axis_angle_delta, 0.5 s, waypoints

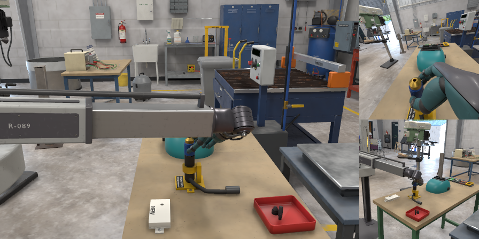R 578 443 140, -70 -8 -71, -10 99 0, 34, tips 15 23 122, 24 72 123, 7 72 123, -8 31 78, -18 32 70. Camera 731 -547 553, -18 94 -30, 98 19 -1

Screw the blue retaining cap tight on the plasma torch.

position: 0.0 0.0 0.0; gripper: 1.3; thumb: 0.6 4.6 -2.4; index: -0.3 -2.7 -0.7; middle: -0.1 -2.7 -1.1; ring: 0.0 -0.1 -0.4; little: 0.2 -0.1 -0.4
